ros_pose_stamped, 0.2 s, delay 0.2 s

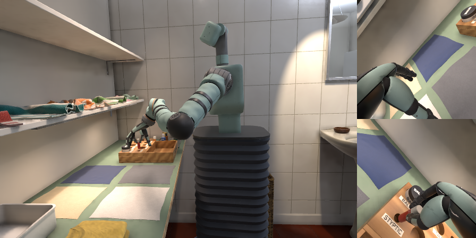R 520 -58 125, 0 0 -100, 99 14 0, 10, tips 12 28 104, 17 50 105, 3 51 105. L 398 232 183, 0 0 -100, -100 -10 0, 81, tips 13 10 103, 18 -89 104, 3 -90 105. Base. Camera 14 1196 438, 19 -97 -14, -98 -19 -4
right_pose: {position: {x: 0.5198, y: -0.0581, z: 0.1253}, orientation: {x: -0.656, y: -0.755, z: -0.001, w: 0.000}}
right_gripper: {position: 0.0096}
right_thumb: {thumb_x: 0.0124, thumb_y: 0.0283, thumb_z: 0.1036}
right_index: {index_x: 0.0173, index_y: 0.0495, index_z: 0.1053}
right_middle: {middle_x: 0.0034, middle_y: 0.0514, middle_z: 0.1049}
left_pose: {position: {x: 0.3984, y: 0.2321, z: 0.1828}, orientation: {x: 0.741, y: -0.671, z: -0.001, w: 0.001}}
left_gripper: {position: 0.0806}
left_thumb: {thumb_x: 0.0128, thumb_y: 0.0103, thumb_z: 0.1033}
left_index: {index_x: 0.0178, index_y: -0.0890, index_z: 0.1043}
left_middle: {middle_x: 0.0035, middle_y: -0.0895, middle_z: 0.1053}
base: {forward: 0.0000, left: 0.0000, turn_left: 0.000}

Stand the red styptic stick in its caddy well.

right_pose: {position: {x: 0.5199, y: -0.0575, z: 0.1233}, orientation: {x: -0.656, y: -0.755, z: -0.005, w: 0.004}}
right_gripper: {position: 0.0000}
right_thumb: {thumb_x: 0.0130, thumb_y: 0.0384, thumb_z: 0.1002}
right_index: {index_x: 0.0168, index_y: 0.0426, index_z: 0.1031}
right_middle: {middle_x: 0.0035, middle_y: 0.0481, middle_z: 0.1039}
left_pose: {position: {x: 0.3985, y: 0.2320, z: 0.1827}, orientation: {x: 0.741, y: -0.671, z: -0.002, w: 0.000}}
